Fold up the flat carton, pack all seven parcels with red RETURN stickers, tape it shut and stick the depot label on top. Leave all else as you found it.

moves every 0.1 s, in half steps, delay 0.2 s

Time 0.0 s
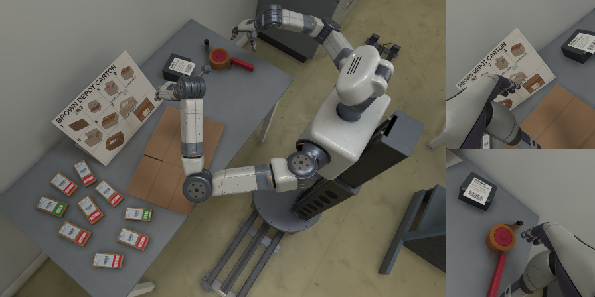C567 R530755485500600500419500558096t515488623i521606624m504606625r487607622l472604602e622743492 L461736392500600500581500442096t515512623i521394624m504394625r487393622l472396602e485736310

hold
B500504503
B500516511
B500531521
B501546531
B502556537
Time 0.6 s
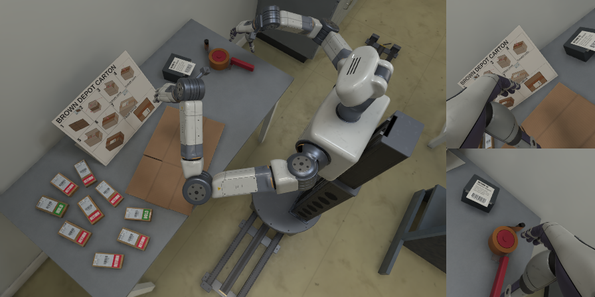C567 R526756482500600499418500557096t515488623i521606624m504606625r487607622l472604602e620743490 L459735387500600499582500443096t515512623i521394624m504394625r487393622l472396602e485736307

B503562542
B505561541
B507556538
B507546532
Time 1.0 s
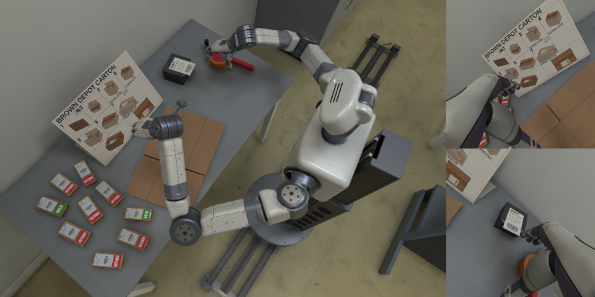C567 R498755451500600500412500547096t515488623i521606624m504606625r487607622l472604602e593743473 L442736350500600500588500453096t515512623i521394624m504394625r487393622l472396602e477736277

B506533524
B503517512
hold
hold
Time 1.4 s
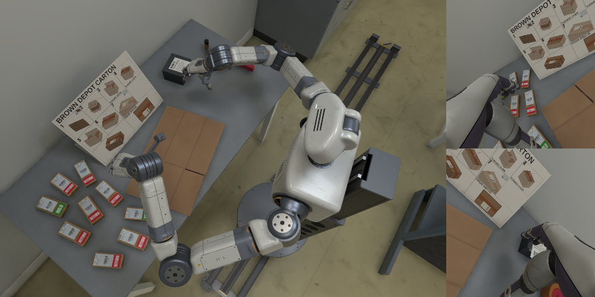C567 R478755427500600501408500540096t515488623i521606624m504606625r487607622l472604602e568743455 L430736322500600501592500460096t515512623i521394624m504394625r487393622l472396602e472736249

hold
hold
hold
hold
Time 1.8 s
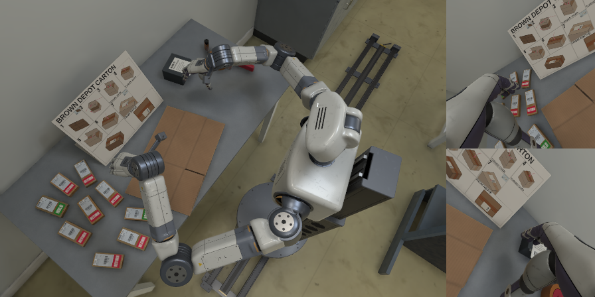C567 R479755429500600500408500540096t515488623i521606624m504606625r487607622l472604602e567743454 L431735323500600500592500460096t515512623i521394624m504394625r487393622l472396602e471736248

hold
hold
hold
hold
